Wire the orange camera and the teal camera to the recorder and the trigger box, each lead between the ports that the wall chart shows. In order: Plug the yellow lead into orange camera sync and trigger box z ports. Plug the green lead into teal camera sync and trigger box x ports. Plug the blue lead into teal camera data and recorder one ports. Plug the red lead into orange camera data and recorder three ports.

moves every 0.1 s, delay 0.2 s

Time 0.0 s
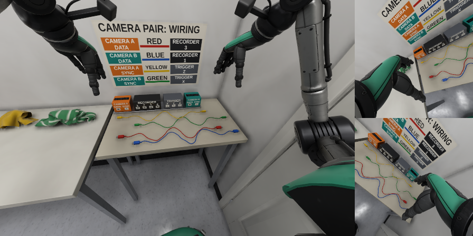C541 R541534350499600501468499595096t515488623i521606624m504606625r487607622l472604602e594553301 L440537337501600500532500405096t515512623i521394624m504394625r487393622l472396602e392524257

hold
B502504494
B507514480
B515527463
B521538448
B525544439
B526544437
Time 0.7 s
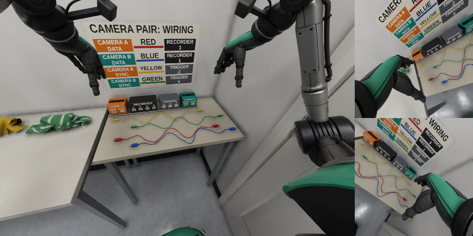C541 R541534350499600501468499595096t515488623i521606624m504606625r487607622l472604602e592553301 L440537337500600500532500405096t515512623i521394624m504394625r487393622l472396602e390524258

B524540443
B518531455
B511519472
hold
hold
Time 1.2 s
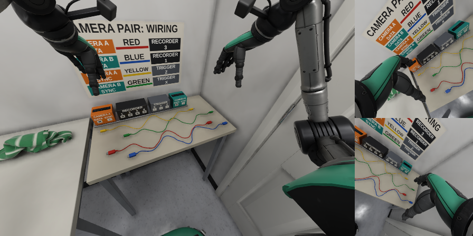C541 R541534350500600500468500595096t515488623i521606624m504606625r487607622l472604602e595553301 L440538337501600500532500405096t515512623i521394624m504394625r487393622l472396602e394524256

hold
hold
hold
hold
R500503500 L500503500e501508503
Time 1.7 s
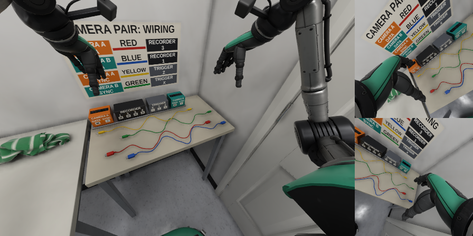C541 R541534350499600501468499595096t515488623i521606624m504606625r487607622l472604602e593553301 L440537337501600500532500405096t515512623i521394624m504394625r487393622l472396602e391524258

R501509500e501508501 L501509500e502520507
R501517501e501516502 L501517501e502531510
R500523502499500500500e502521503 L500523502499500500500e502536511
R499527502e503524502 L499528502e501539511
R499526501e503524502 L500527501e500537510
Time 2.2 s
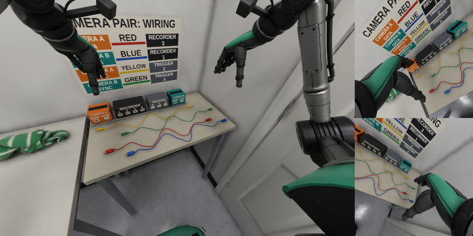C542 R542534349499600500468499595096t515488623i521606624m504606625r487607622l472604602e594552300 L440538336501600500532500405096t515512623i521394624m504394625r487393622l472396602e393526258

R500524500e504522502 L500524500e500535509
R501522499e503521503 L500522499e500533509
R500521499e503520504 L501522499e500531510
R500521500e503520505 L500521500e500531510
R500523500e503522504 L500522501e501533511
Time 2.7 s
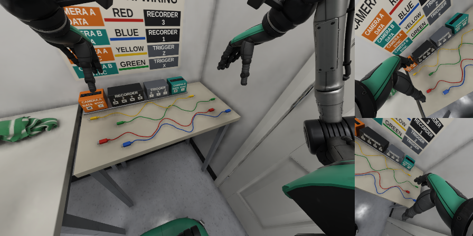C545 R544534343499600500468500595096t515488623i521606624m504606625r487607622l472604602e598551295 L442538331501600499532499405096t515512623i521394624m504394625r487393622l472396602e395532258

R500522500e503521504 L500522500e501532511
R500520500e503519505 L501521499e501530511
R500519500e502519506 L500519499e501530512
R500520499e503520505 L500520500e501529512
R500521499e504520504 L500521500e497524509
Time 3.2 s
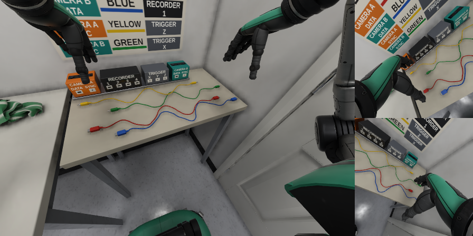C548 R546531338499600500468500595096t515488623i521606624m504606625r487607622l472604602e602548291 L445535325501600499532499405096t515512623i521394624m504394625r487393622l472396602e397535258

R501518499e503519505 L501517499e494518507
R501512498e501516508 L501511498e494513508
R501505497501500500500e501509506 L501504497e496507506
Re502502501 L500500498501500500500
hold
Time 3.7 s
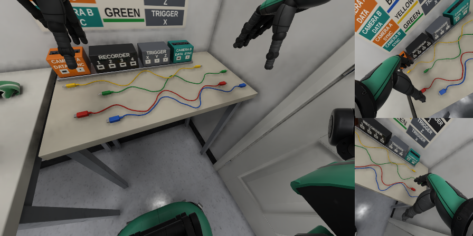C552 R549524330499600500469500595096t515488623i521606624m504606625r487607622l472604602e606541286 L448528318501600499531499405096t515512623i521394624m504394625r487393622l472396602e398530256

hold
R500501500
hold
hold
Li498500500m500512501r500507501l500501501
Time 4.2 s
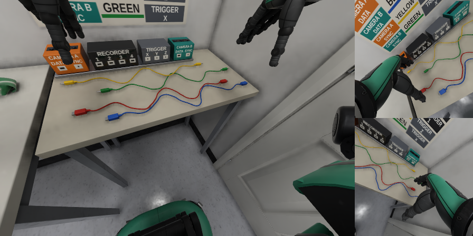C552 R549523329499600501469499595096t515488623i521606624m504606625r487607622l472604602e607541286 L448526317501600501531500405096t515512623i521394624m504394625r487393622l472396602e397529257

R500500499 L500500499i496500500m500543488r500533498l502518507
Li495500500m501558464r501561474l505549500
Lm502542455r502554453l507562474
Li498500500m502518467r499528453l504541454
Lm501504486r500507473l501514462
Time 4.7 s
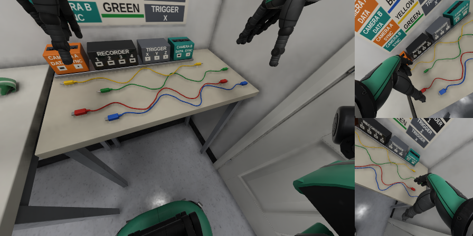C552 R549523329499600501469499595096t515488623i521606624m504606625r487607622l472604602e607541286 L448527317501600500531500405076t515512623i517395624m505448601r490445607l476434607e397529257

Lm500502493r501501490l500500481
Lr501500496l501500497
Rm500499500 Lm500500497r501499497l501500498
Ri498500500m500488501r500494501l500499500 Ll501500498
Ri496500500m500457488r500467498l502482507
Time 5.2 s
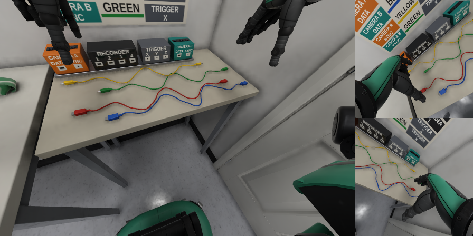C552 R549523329499600501469499595096t515488623i521606624m504606625r487607622l472604602e607541286 L448527317501600500531500405072t515512623i515394624m506457576r490460568l478461562e397529257

Ri495500500m502443464r502439474l505451500
Rm502458455r502446453l507438474
Ri498500500m502482467r504472453l505458454
Rr502494474l503485462
Rm500498493r500499492l500501483
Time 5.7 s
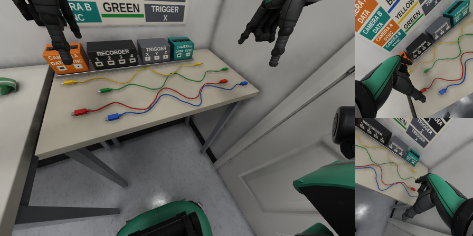C552 R549523329499600501469499595073t515488623i516604624m506546585r490542586l477543590e607541286 L448527317501600500531500405072t515512623i515394624m506456574r490460566l479461560e397529256

Rr500500494l501501494
R498502506501500498500t500505501i500495501m500500497l501501496e502496499 L497502502499500502500t500495501i500504501
R494508518502499494500t500510502i500490502e503490500 L490507507498499506500t500490502i500510502e496491496
R491514532503499491500t500512501i500488501l500500499e500486503 L482512512496499510500t500489501i500511501e493484493
R488519543504499488500t500513500i500487500e494488510 L476517516495499512500t500487500i500513500e492481491
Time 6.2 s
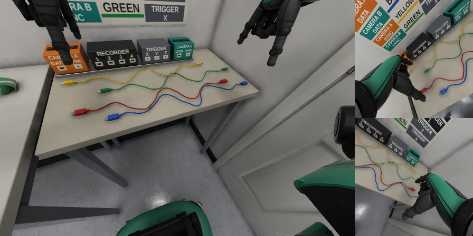C552 R549524331502600502469499595067t515491624i515602625m506544575r490540566l479539560e607540286 L447527318499600499531500405067t515509624i515397625m506456574r490460566l479461560e397529257

R487522549505498487500t500510500i500489500e485496517 L473520517495498513500t500490500i500511500e493481491
R487525550506498486500t500511500i500488500e478505520 L472522517495498514500t500489500i500512500e495482493
R487526550506498486500t500512500i500488500e476508520 L472522517495498514500t500488500i500512500e498486495
R487526550506498487500t500511500i500488500 L472523516495499513500t500489500i500512500e500494499
R487527549506498487500t500509500i500488500 L472524516496499513500t500490500i500512500
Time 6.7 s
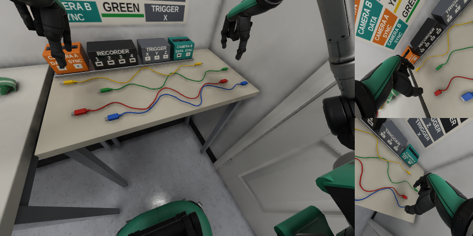C552 R544535354524597508466500594039t515509625i515582626m506544575r490540566l479539559e601537292 L433537326476597490534498406039t515491625i515418626m506456574r490460566l479461560e394520253

R486528549506499487500t500509500i500495500 L473525517496499513500t500491500i500505500
R486529548507498486500t500505500 L474526517495498514500t500492500i500505500
R486530548507498486500t501507499i501490498m500500499r500500499l500500499 L475528518495498514500t500494498i500510498m500500499r500500499l500500499
R486532546507498485500t500501500i500498500m501500500r500500501l501500500 L476529519495498515500t500499500i500502500m500501500r500500499
R486534545507498484500t500505499i500496499r500501500 L477530521494499516500t500495499i500504499m500500499
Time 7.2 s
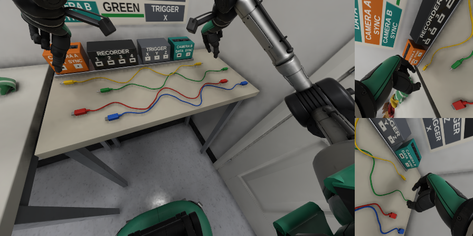C552 R538547378544588516464500593020t515522625i516571626m506544574r490540566l479539559e587540301 L419549334457588481537498407019t515477625i516430626m506456574r490460566l479461560e396520255

R487533539506498485500t501515497i501489497m500500498r500501498l500500498 L480529521495499515500t501486497i502511497m500500498r500500498l500499498
R489527529505498489500t500501500i499502500m499500500r499500500l499500500 L486525518497499511500t499500500i499500500m500499500r500500501l500499500
R492518518504498493500r500500501l500500501 L492516512499500507500i499494501m500500501l500500501e511504509
R496508507 L497507505t499508502m500500502
L500501501
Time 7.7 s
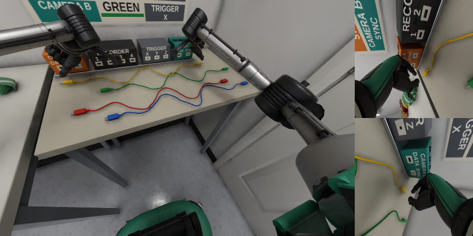C553 R533563399564573525462501593003t516534623i516560623m506544573r490541565l479539558e571543307 L407563344437572471540499408002t516466623i517441623m506456573r490460565l478460558e403525261

R500500499 L501500499500500500500
hold
hold
hold
hold
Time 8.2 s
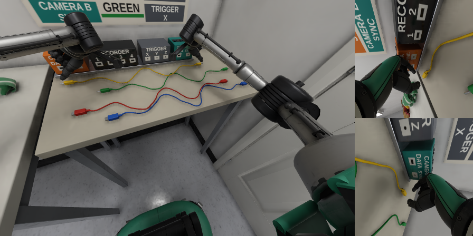C552 R532565401565571527461501592014t515526624i515568625m506544574r490541566l479539560e569544308 L406565345435570471540499408015t515475624i515432625m506456575r490460566l478461560e405525263

R501499499 L501499500
hold
R501500500
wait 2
R500505502t500501500i500499500 L500506500t501498500i500501500
R500511504500499500500t500503500 L500512500t501495499
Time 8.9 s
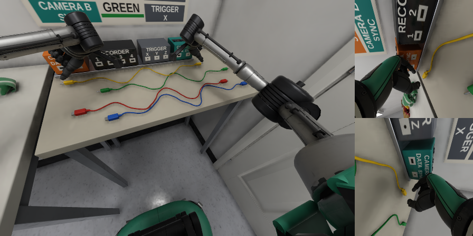C552 R532565401565571527461500592015t515526624i515568625m506544574r490541566l479539560e569544307 L407565345435570471540499408015t515475624i515432625m506456575r490460566l478461560e405525263

R500515504t501509498i501493499m500500498r500500498l500500498 L499516500t501491498i501506499m500500498r500500498l501500498
R501515502500499500500t500501500i500501500m501500500r500499500l500500499 L499516500t500499500i499500500m500500499r500500499l501500500
R501513500t500505499i500495499m500500499r500500499 L500514500t500496499i500504499m500500499l500500499
R501509500t499496501i499502501m500500501r500500501l500500501 L501510500t499504501i499498501m500500501r500500501l500500501
R500505500t499496501
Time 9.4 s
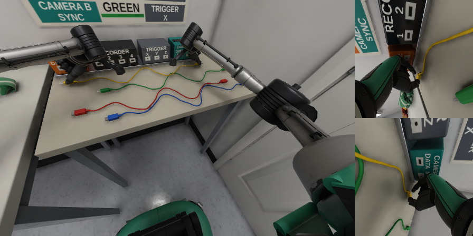C552 R532570403565571528460501592007t516532623i516564625m506543573r490540565l479539559e569546307 L406571345435570471540499408007t516468623i516436625m506456573r490460565l479461559e405528263

L500502500t500504501
Rt500497501i500503501 L499502500
Rt501498500
Rt500503500i500499500 Lt500497500i500502500
Rt500506500i500496500 Lt501495500i501504500
L499503500i501505500
R501504500t501506500i501495500 Lt501496500i501505500
